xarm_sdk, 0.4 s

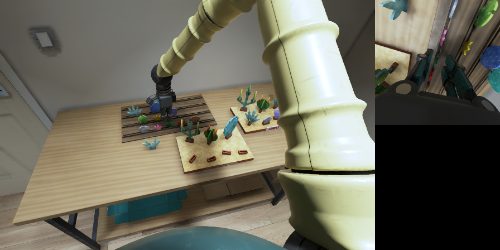R 784 -150 93, 1 0 -100, 100 -8 1, 31. Base. Camera 127 -27 701, 66 -23 -71, -33 -94 0
arm.set_servo_cartesian([783.5, -149.9, 92.7, 179.6, 0.2, 85.5])
arm.set_gripper_position(236)
base.move(0.0, 0.0, 0.0)

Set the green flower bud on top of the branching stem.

arm.set_servo_cartesian([782.9, -158.3, 78.6, 179.6, 0.2, 85.6])
arm.set_gripper_position(235)
base.move(0.1, 0.0, 0.0)
